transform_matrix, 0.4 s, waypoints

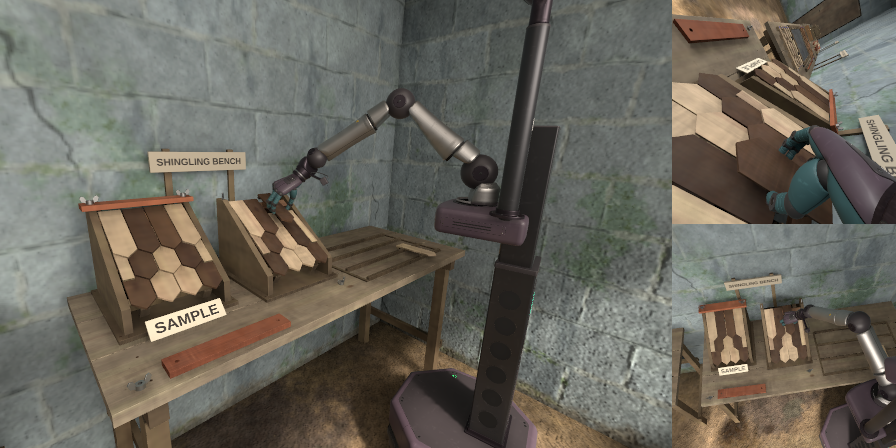R 689 297 1011, 42 -8 -90, 18 98 0, 53, tips 15 12 124, 24 80 125, 6 80 125, -10 43 56, -22 42 51. Base. Camera -170 1168 1264, 55 -80 -25, -82 -57 4
matrix: -0.889 0.178 0.423 0.689 0.160 0.984 -0.077 0.297 -0.430 -0.001 -0.903 1.011; gripper: 0.053; thumb: 0.015 0.012 0.124; index: 0.024 0.080 0.125; middle: 0.006 0.080 0.125; ring: -0.010 0.043 0.056; little: -0.022 0.042 0.051
base: 0.000 0.000 0.000

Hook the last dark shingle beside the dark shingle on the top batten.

matrix: -0.894 0.183 0.408 0.696 0.166 0.983 -0.077 0.295 -0.415 -0.001 -0.910 0.996; gripper: 0.038; thumb: 0.015 0.031 0.121; index: 0.023 0.071 0.124; middle: 0.006 0.071 0.123; ring: -0.011 0.043 0.056; little: -0.021 0.042 0.051
